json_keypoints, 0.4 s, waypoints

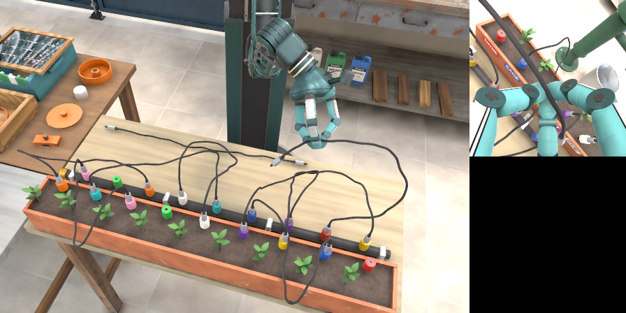R 553 96 345, 80 10 -59, 17 -98 7, 0, tips 0 -7 150, 6 3 150, -6 3 150. Base. Camera 1106 -78 982, -63 0 -78, 0 100 0
{"arm": {"points": [456.6, 84.7, 415.8, 550.9, 106.1, 343.9, 554.2, 86.4, 345.3], "thumb": [0.0, -7.1, 149.7], "index": [5.9, 3.4, 150.3], "middle": [-5.5, 3.2, 149.8]}, "base": [0.0, 0.0, 0.000]}

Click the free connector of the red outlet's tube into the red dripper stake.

{"arm": {"points": [412.3, 2.1, 398.8, 506.8, 13.6, 325.1, 508.0, -6.4, 326.3], "thumb": [0.0, -1.6, 146.9], "index": [-3.0, -1.9, 144.4], "middle": [3.0, -1.6, 144.2]}}
